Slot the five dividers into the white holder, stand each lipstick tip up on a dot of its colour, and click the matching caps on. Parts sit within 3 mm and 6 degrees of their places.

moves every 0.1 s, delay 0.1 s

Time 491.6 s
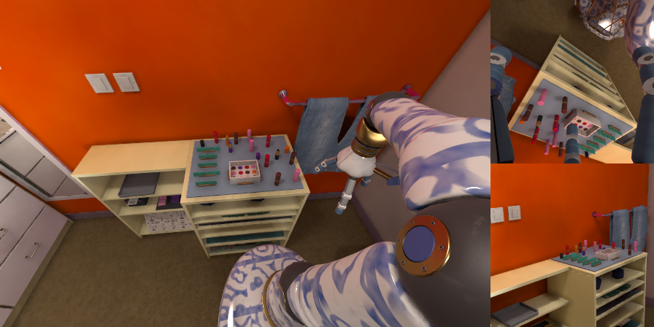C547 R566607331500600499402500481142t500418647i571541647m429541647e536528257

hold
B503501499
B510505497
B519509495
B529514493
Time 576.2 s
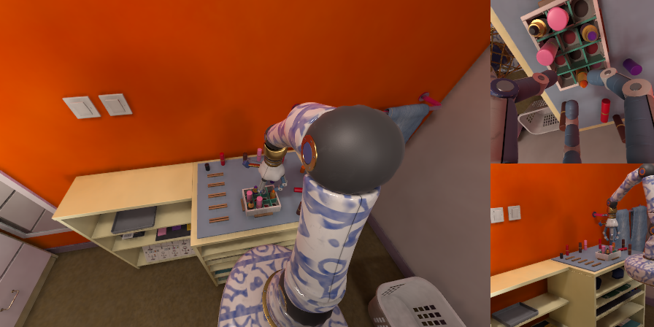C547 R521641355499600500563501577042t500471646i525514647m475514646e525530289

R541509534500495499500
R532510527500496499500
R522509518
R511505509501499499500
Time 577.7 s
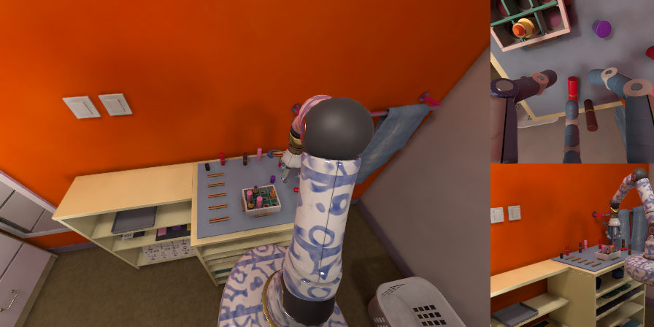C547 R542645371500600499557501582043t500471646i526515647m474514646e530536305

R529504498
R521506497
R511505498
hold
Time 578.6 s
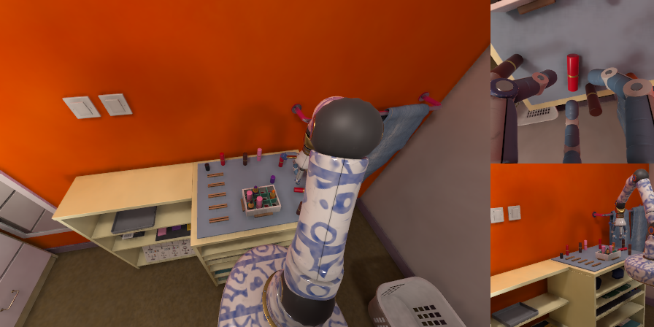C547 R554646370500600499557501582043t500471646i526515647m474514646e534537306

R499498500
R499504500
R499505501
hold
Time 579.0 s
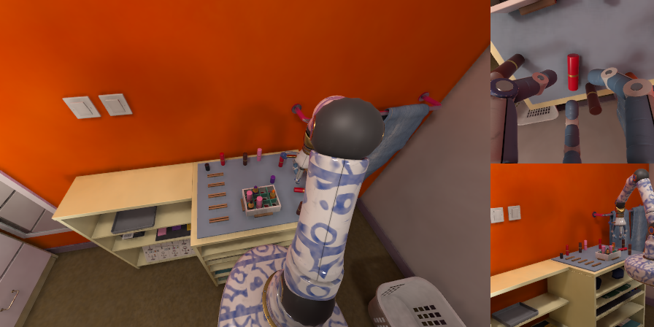C547 R554646370500600499557501582043t500471646i526515647m474514646e534537306

hold
hold
R500496499
R500493499
R500498500
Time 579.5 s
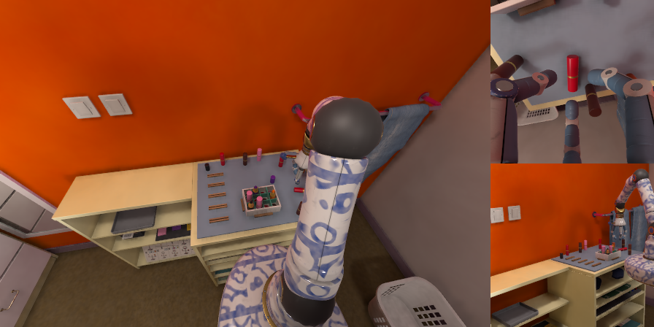C547 R554645370500600499557501582043t500471646i526515647m474514646e534537306

R500505501
hold
R500502500
hold
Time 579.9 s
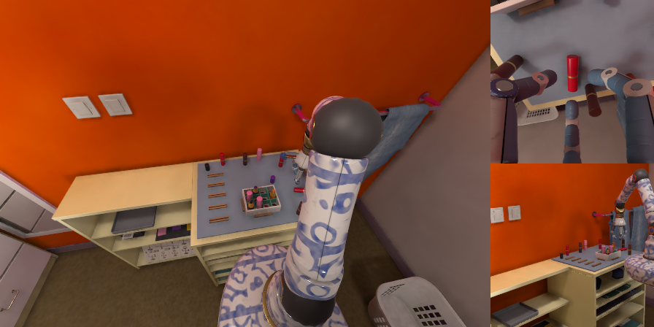C547 R554646371500600499557501582043t500471646i526515647m474514646e534537306

hold
R500499500499496500500i499499500
R500498500497493499500i499500500
R501498500495489497500
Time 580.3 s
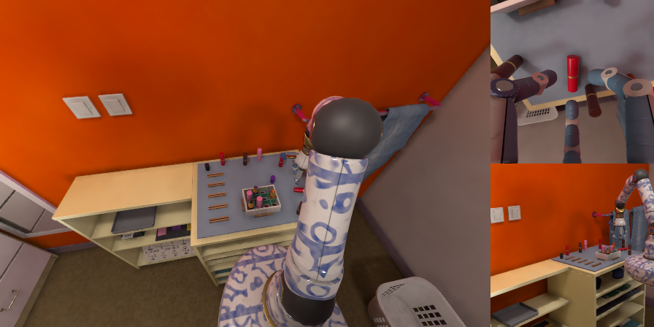C547 R554646371500600499555501583043t500471646i526515647m474514646e534537307

R501499501493486497500
R501501501492484497500
R501503501492483496500
R500504501492483496500
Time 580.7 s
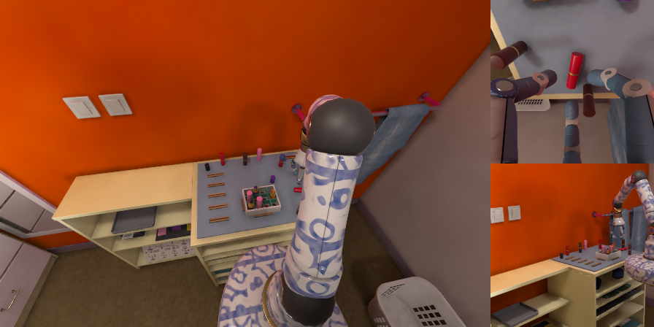C547 R554646371504599490539508592042t500471646i525515647m474514646e533539310

R500504500492483496500
R501504501492483496500
R500504501492483496500
R500504501492483496500
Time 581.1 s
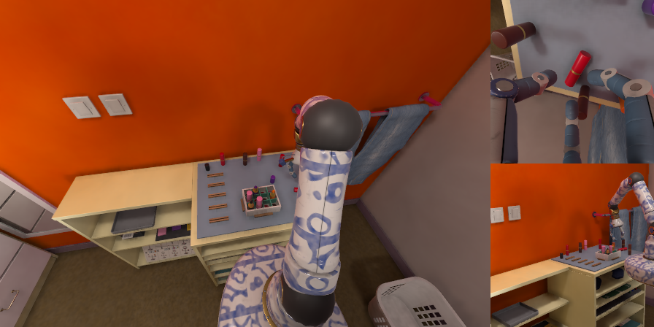C547 R555648371515597480513518598042t500471646i525515647m474514646e531543316

R500504500492483496500
R500504500492483496500
R499504500493483496500
R500504500492483496500
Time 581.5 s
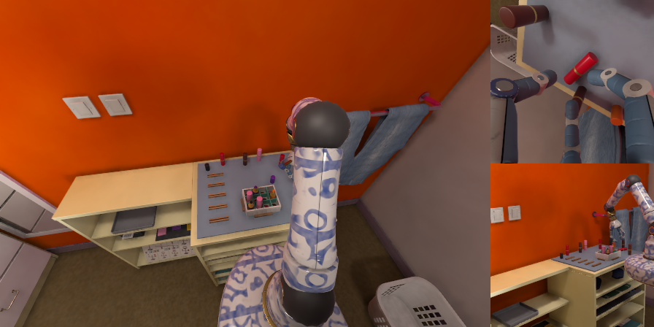C547 R555650371526593474489529595042t500471646i525515647m474514646e529546319

R500504500492483496500
R500505500492483496500
R499505500492483497500
R499504500492483497500
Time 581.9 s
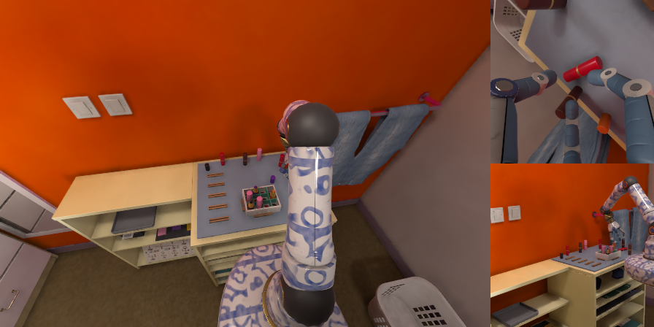C547 R555652370537588472468541586042t500471646i525515647m474514646e527548322

R500504500492484496500
R500504500492484496500
R500504500492483496500
R499504500492483496500
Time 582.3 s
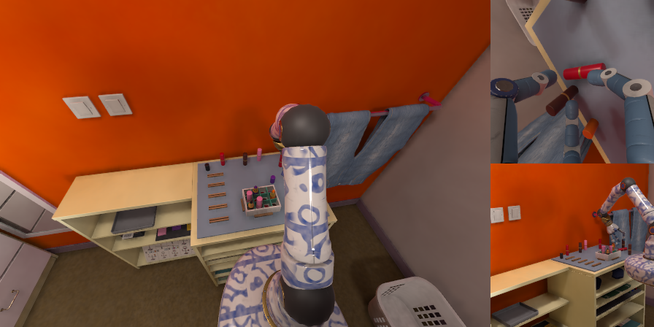C547 R556653370547584472454550573042t500471646i525515647m474514646e525549324

R499504499492483496500
R499504499492483496500
R500504499493483496500
R500505500493483496500
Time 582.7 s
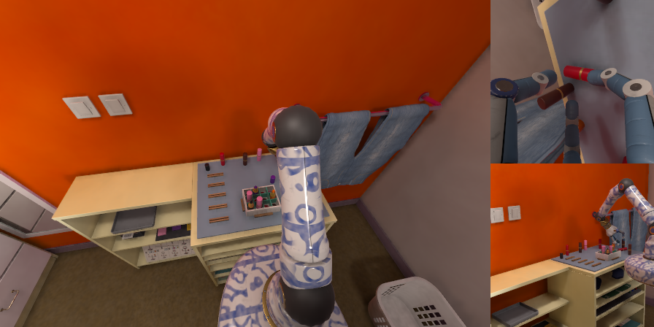C547 R556655370559577477439562550042t500471646i525515647m474514646e521551325

R499505500492483496500
R500504500492483496500
R500504499492483497500
R500504499492483497500
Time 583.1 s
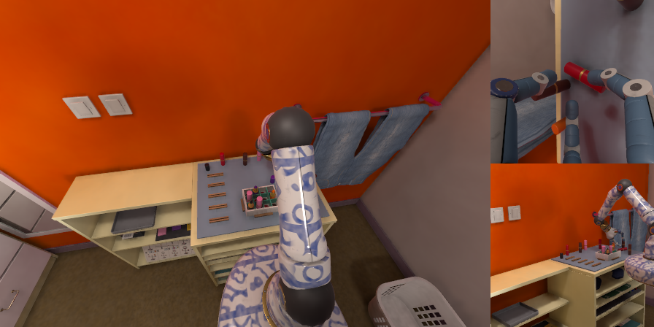C547 R556657370568572484433569527042t500471646i525515647m474514646e518551325

R499504499493485497500
R499504500495489497500
R500505500497492498500
hold
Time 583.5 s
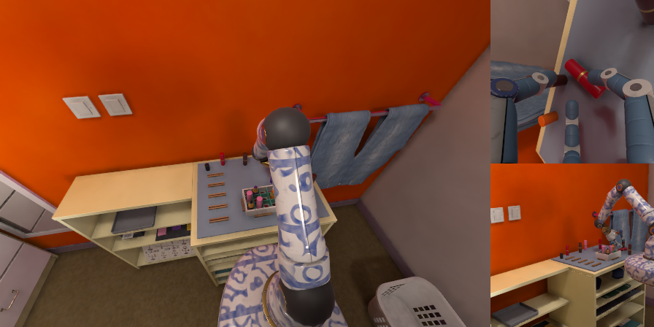C547 R556658370573568491432573509042t500471646i525515647m474514646e516551325

hold
hold
R500506499
R500512499
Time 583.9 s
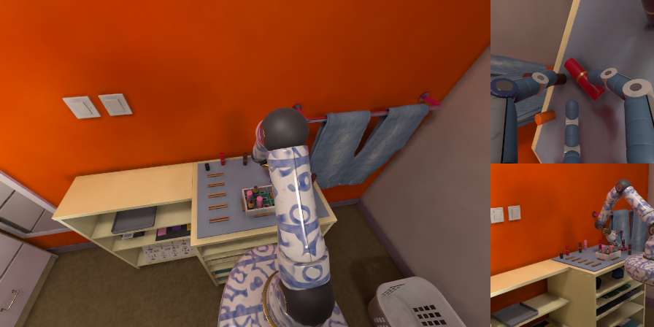C547 R556659370574567493433574505042t500471646i525515647m474514646e516552325

R500516500
R499516500
R499514500
R500510500
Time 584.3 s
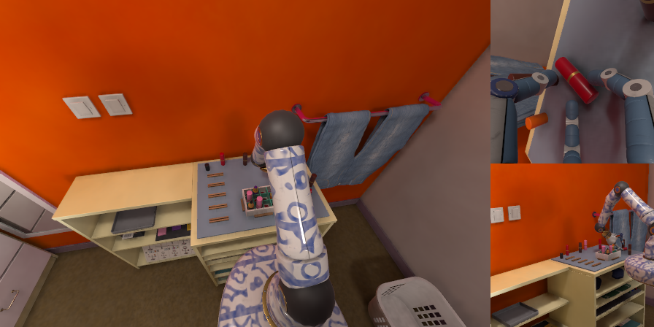C547 R556665370574567493433574505042t500471646i525515647m474514646e515555328

R500506500
hold
hold
Rm501501501
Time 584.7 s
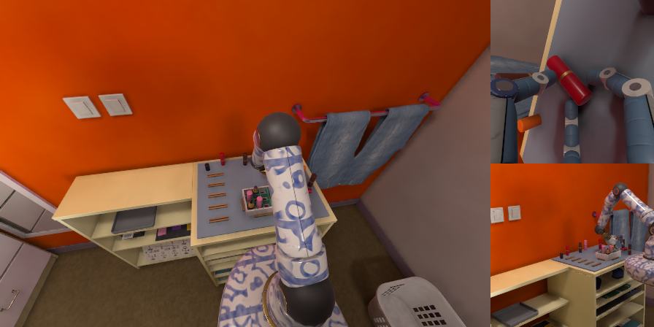C547 R556668370573567493433574505041t500471646i525513646m474513646e514557329

R501500500i496499501m504499501
Rm504500501
Rm503500500
Ri499501500m500501500
Ri498500500m501501500
hold
Ri498500500m502500500
hold
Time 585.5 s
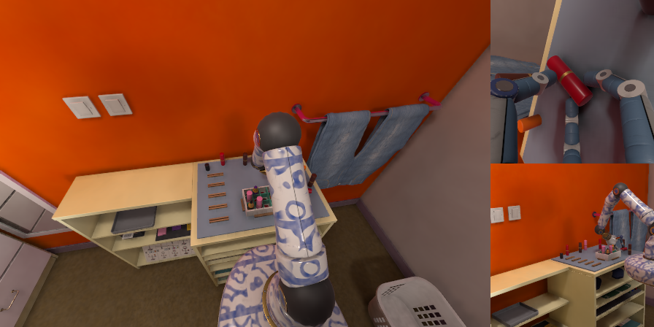C547 R556668370573567493433574505037t500471646i521512647m477512647e514557329

hold
hold
hold
hold
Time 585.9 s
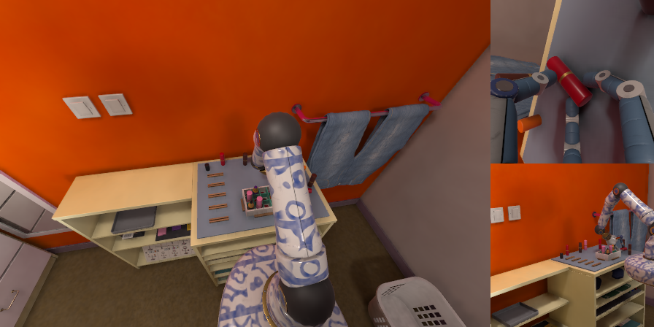C547 R556668370573567493433574505035t500471646i520512647m479512647e514557329

hold
R500495500
R500490500
R500483500
R500479500
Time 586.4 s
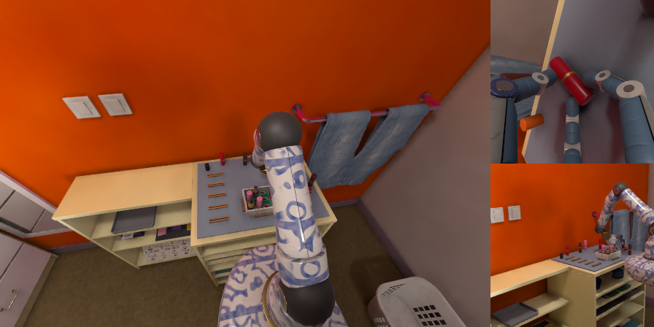C547 R556666370573568493433574506035t500471646i519512647m479512647e515555328

R500472500
R500468499
R500471499
R501478500
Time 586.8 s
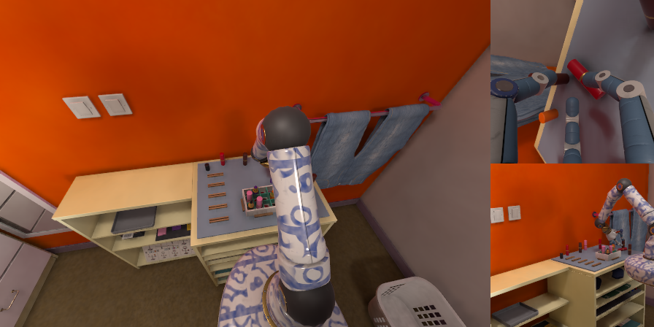C547 R556653370573568493433574505035t500471646i519512647m479512647e517548321

R501488501
R500496500
hold
hold
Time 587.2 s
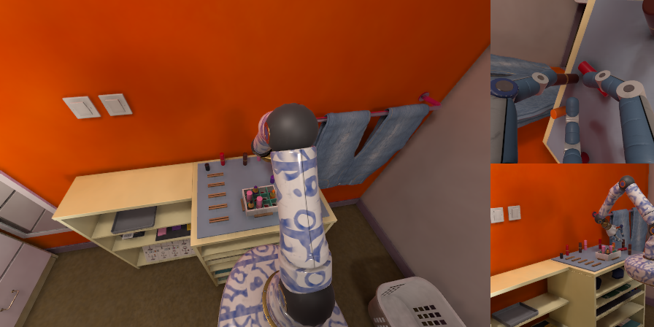C547 R556649370573568493433574505035t500471646i519512647m479512647e517546319

R500508500t500502501i504502500m497501500
R500517500
R500524500t500501500
R500526500499499500500
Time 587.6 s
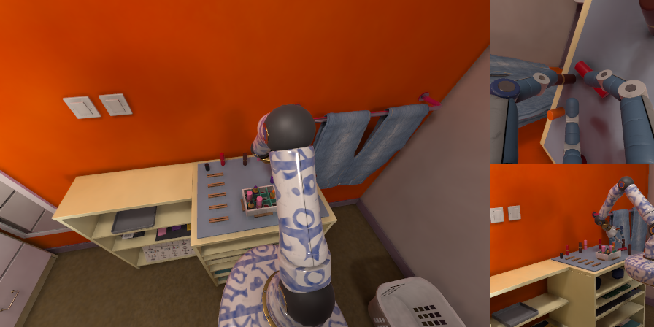C547 R556652370574567493433574505037t500472647i522513647m477513647e517548321

R500526500
R500524500
R500520500
R500514500
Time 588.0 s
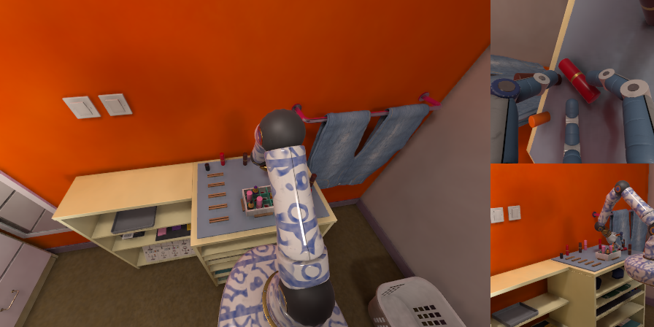C547 R556663370574567493433574504039t500472647i523514647m476513647e515554327

R500507500
R500502500
R500500500
hold
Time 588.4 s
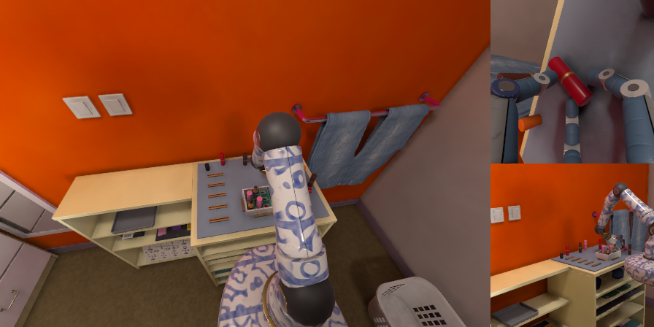C547 R556667370574567493433574504039t500472647i523514647m476513647e514556329

Ri497498501m503499501
hold
Rm503498501
Ri497498501m503498501
Ri497498501m503498501
Rm503498500
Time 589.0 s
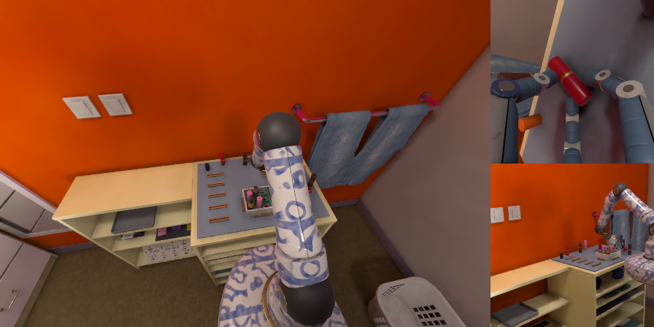C547 R556667370574567493433574504034t500472647i520512648m479512648e514556329

Ri497498500m503498500
Ri497498500m503498500
Rm503499500
Ri497499500m504499500
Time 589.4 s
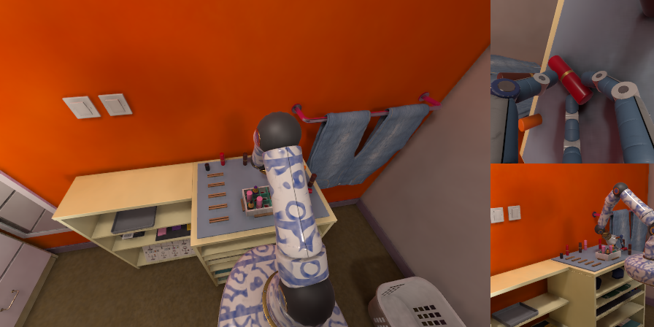C547 R556667370574567493433574504030t500472646i518510649m481510649e514556329

Ri496499500m504500500
Ri495500500m504500500
Rm505500500
R500499500i495500499
